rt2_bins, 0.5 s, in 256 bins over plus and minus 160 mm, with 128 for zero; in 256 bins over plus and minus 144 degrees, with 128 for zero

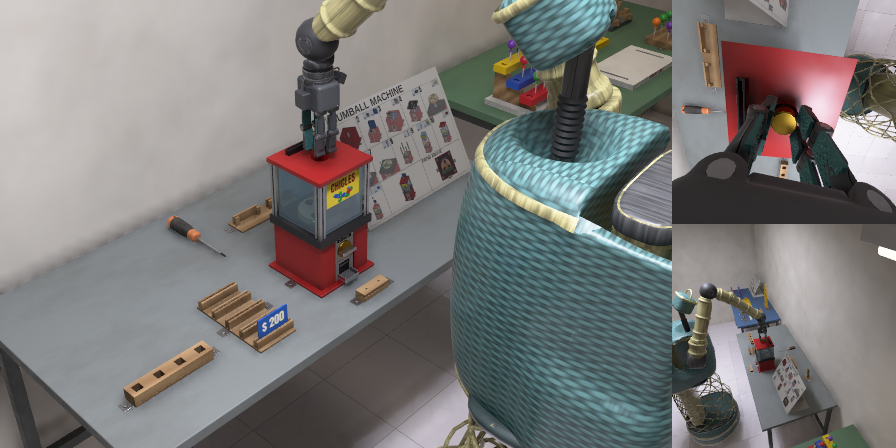R 633 -87 325, 0 -1 -100, -97 24 0, 29. Base. Camera -442 1127 1191, 54 -64 -55, -76 -65 0

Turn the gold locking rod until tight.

0 128 128 128 128 128 129 160 128 128 128
